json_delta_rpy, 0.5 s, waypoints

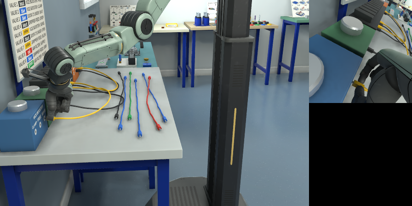R 600 348 897, 21 12 -97, 2 -99 -12, 0, tips 24 42 129, 26 68 132, 8 54 76, -14 52 67. Base. Camera 276 1443 1357, -3 -94 -35, -100 4 -1

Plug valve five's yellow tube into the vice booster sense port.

{"arm": {"position": {"x": 1.7, "y": 0.9, "z": 0.5}, "rotation": {"roll": 0.1, "pitch": 0.0, "yaw": 0.0}, "thumb": {"thumb_x": 2.2, "thumb_y": 19.0, "thumb_z": -10.0}, "index": {"index_x": 2.5, "index_y": -19.0, "index_z": -12.2}, "middle": {"middle_x": 0.0, "middle_y": 0.0, "middle_z": 0.1}, "ring": {"ring_x": 0.0, "ring_y": 0.0, "ring_z": 0.1}}}
